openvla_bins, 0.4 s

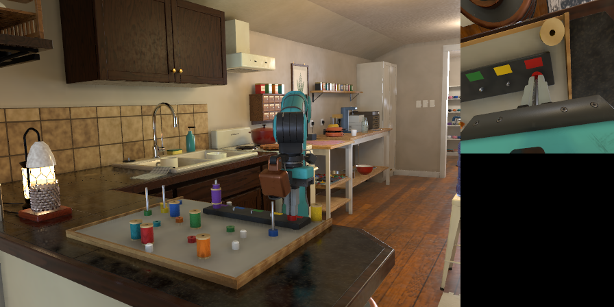R 167 154 1042, 4 99 12, 80 4 -59, 6. Camera 337, -4 -99 -12

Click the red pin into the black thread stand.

128 120 125 129 128 127 55
